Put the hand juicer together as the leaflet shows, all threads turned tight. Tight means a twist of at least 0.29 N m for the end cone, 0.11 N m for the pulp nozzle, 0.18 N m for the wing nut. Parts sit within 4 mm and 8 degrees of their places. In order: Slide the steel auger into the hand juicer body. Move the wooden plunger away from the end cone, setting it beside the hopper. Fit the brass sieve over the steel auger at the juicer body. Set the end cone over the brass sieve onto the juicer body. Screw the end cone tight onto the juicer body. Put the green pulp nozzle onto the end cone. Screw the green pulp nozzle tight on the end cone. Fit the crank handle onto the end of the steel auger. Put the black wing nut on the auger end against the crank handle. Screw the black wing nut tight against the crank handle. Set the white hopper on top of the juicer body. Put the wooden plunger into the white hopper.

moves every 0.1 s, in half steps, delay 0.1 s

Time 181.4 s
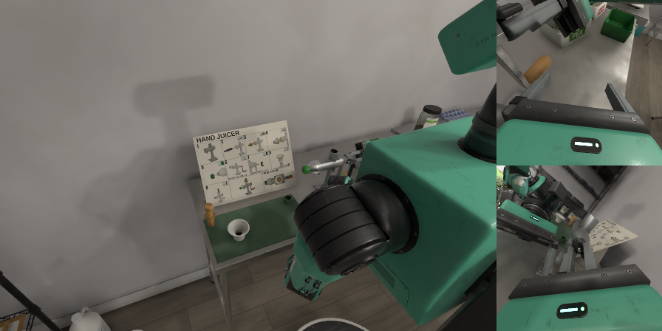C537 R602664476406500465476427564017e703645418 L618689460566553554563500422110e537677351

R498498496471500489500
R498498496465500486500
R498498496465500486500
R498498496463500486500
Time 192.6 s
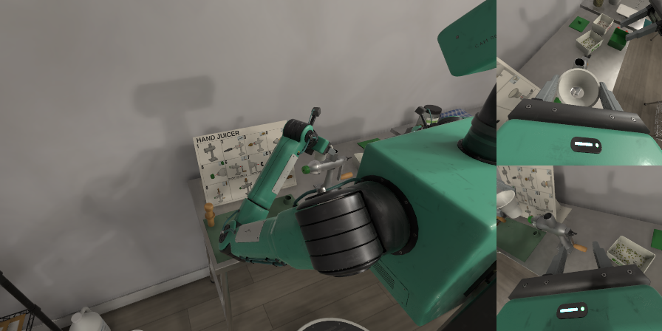C537 R630639466435557549560500580052e742576396 L568635454559562552566501425077e490658369

hold
L512498507
L525500521
L540500534498500500500
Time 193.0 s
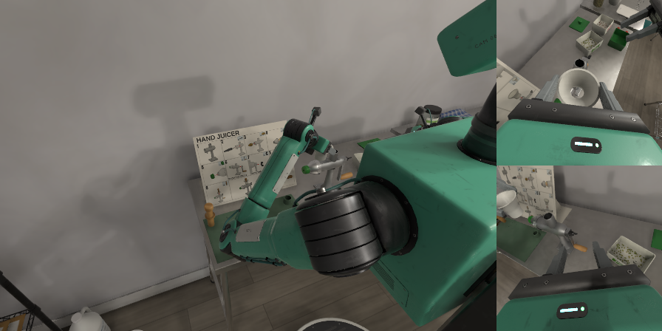C537 R630639466435557549560500580052e742576396 L569635455559562552566501425077e490658369

L550500542
L554500547
L554502545
L548504542500500498500e550492534
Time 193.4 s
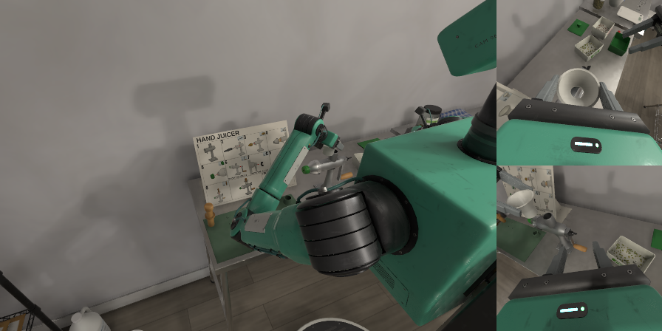C537 R630639466435557549560500580052e742576396 L580635465559563551566500424077e498655378

L542508536
L525510521
L508510506
hold
